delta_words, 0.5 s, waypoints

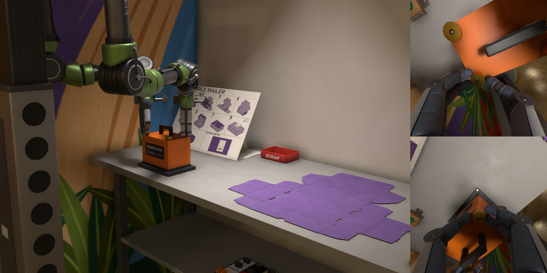R -66 338 1572, 0 100 -2, 3 -2 -100, 24, tips 0 -22 146, 12 19 147, -12 20 147. L -218 341 1603, 0 100 1, 24 0 -97, 24, tips 0 21 145, 12 -20 147, -12 -19 147. Base. Camera 1285, 0 22 98, 100 -1 0

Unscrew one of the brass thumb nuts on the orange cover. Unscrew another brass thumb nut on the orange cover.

R left 1 up 1 away 1 tipaway 1 ccw 6 close 24t500519493i500486496m500484495 L right 1 up 1 near 1 tipnear 1 ccw 6 close 23t500479492i500517494m500517494
